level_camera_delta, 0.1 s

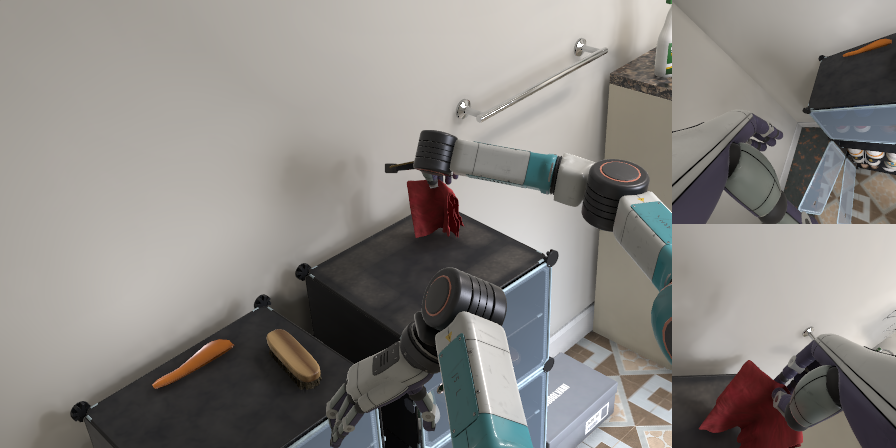R 107 917 1564, 5 96 29, 11 -29 95, 0, tips 17 45 118, 22 58 122, 4 55 122, -13 52 119, -28 54 107. L -25 809 797, 0 100 0, 100 0 -6, 93, tips 15 10 122, 21 -103 119, 4 -105 123, -13 -106 119, -28 -102 98. Camera 1057, -6 54 84, 99 10 0

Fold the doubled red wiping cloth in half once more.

R488512479514501495501t501515492i498486495m501495497l500500500 L500500500
